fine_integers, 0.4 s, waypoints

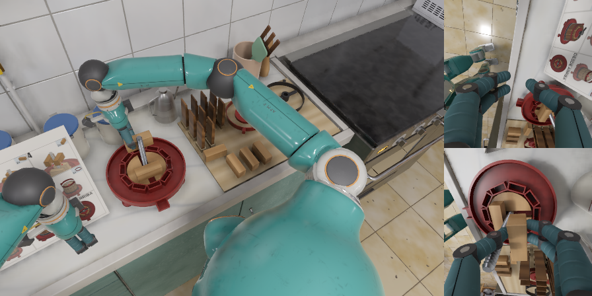R 546 -90 179, -16 -8 -98, 91 -40 -11, 22, tips 0 -20 144, 12 19 146, -12 19 146. L 400 166 222, 2 -9 -100, 98 -19 4, 22, tips 0 20 145, 12 -19 147, -12 -19 146. Base. Camera 26 197 924, 33 -48 -81, -77 -64 6
54568,-9028,17940,-25939,-17171,2766,2208,0,-2039,14435,1151,1864,14597,-1152,1894,14595,39956,16608,22158,23609,19486,-566,2209,0,2021,14530,1151,-1904,14652,-1151,-1891,14636,0,0,0

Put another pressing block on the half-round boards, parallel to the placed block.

54629,-8945,12909,-25958,-17157,2714,753,0,384,13342,1152,-63,13855,-1151,83,13871,39947,16639,22168,23606,19484,-569,2238,0,2026,14536,1152,-1940,14662,-1151,-1927,14646,4,6,1
